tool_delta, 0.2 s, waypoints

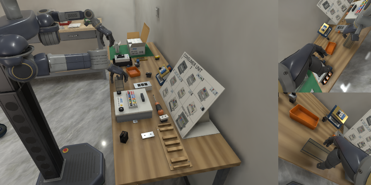R -165 620 1072, 0 100 0, 98 0 18, 76, tips 15 1 125, 24 92 125, 6 92 125, -10 40 66, -21 39 60. L -253 429 1284, 0 100 0, -96 0 28, 37, tips 15 -21 124, 24 -72 126, 6 -73 125, -10 -40 66, -21 -39 59. Base. Camera 656, -2 56 83, 100 4 0

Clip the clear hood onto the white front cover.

R499500514500501501501t500500500i500500500m500501500r500500500l500500500 L500500500500500500501t500500500i500500500m500499500r500500500l500500501 B500500500
